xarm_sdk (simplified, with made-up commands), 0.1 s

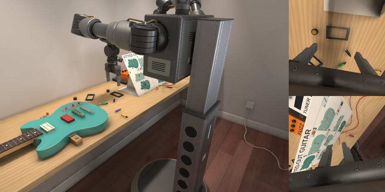R 399 -351 309, 0 0 -100, -74 -67 0, 28. L 485 36 106, 0 0 -100, -99 11 0, 102. Base. Camera -387 849 560, 54 -72 -43, -79 -61 3
right.set_servo_cartesian([399.5, -350.7, 309.2, -179.8, 0.2, -47.6])
right.set_gripper_position(216)
left.set_servo_cartesian([485.1, 35.9, 105.8, 179.8, 0.2, -96.4])
left.set_gripper_position(788)
base.move(0.0, 0.0, 0.0)

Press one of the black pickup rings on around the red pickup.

right.set_servo_cartesian([399.9, -350.0, 309.5, -179.8, 0.2, -47.6])
left.set_servo_cartesian([485.0, 10.1, 74.6, 179.8, 0.2, -89.4])
